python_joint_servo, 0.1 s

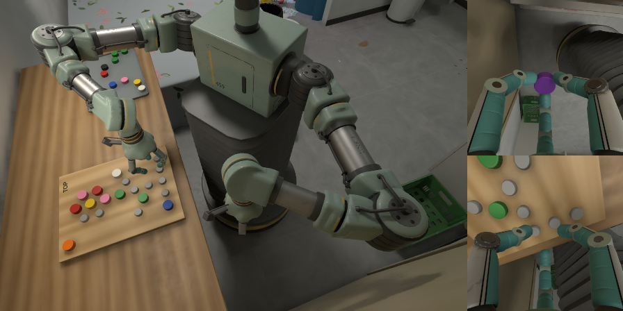R joints 104 29 -103 120 -111 94 57, 408 -98 877, 0 0 -100, -100 -6 0, 41, tips 0 -29 146, 25 14 147, -24 14 147. L joints 91 56 -85 132 -124 116 -50, 370 244 887, 0 0 -100, 4 -100 0, 27, tips 0 21 146, 19 -11 146, -19 -11 146. Torso joints 270. Base. Camera 552 382 1574, -40 -35 -85, -61 79 -4
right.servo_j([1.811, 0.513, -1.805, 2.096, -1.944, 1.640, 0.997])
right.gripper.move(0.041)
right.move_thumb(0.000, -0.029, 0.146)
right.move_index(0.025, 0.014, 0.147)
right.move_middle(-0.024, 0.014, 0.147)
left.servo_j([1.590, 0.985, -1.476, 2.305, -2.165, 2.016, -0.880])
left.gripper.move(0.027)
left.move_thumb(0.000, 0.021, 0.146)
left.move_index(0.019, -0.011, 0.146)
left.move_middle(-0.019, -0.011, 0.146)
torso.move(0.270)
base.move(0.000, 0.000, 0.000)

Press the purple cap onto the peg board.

right.servo_j([1.812, 0.512, -1.804, 2.099, -1.944, 1.641, 1.000])
right.move_thumb(0.000, -0.028, 0.147)
right.move_index(0.024, 0.014, 0.146)
right.move_middle(-0.024, 0.014, 0.146)
left.servo_j([1.591, 0.988, -1.474, 2.309, -2.165, 2.016, -0.879])
left.gripper.move(0.011)
left.move_thumb(0.000, 0.015, 0.144)
left.move_index(0.010, -0.006, 0.142)
left.move_middle(-0.012, -0.007, 0.143)
base.move(0.005, -0.003, -0.053)
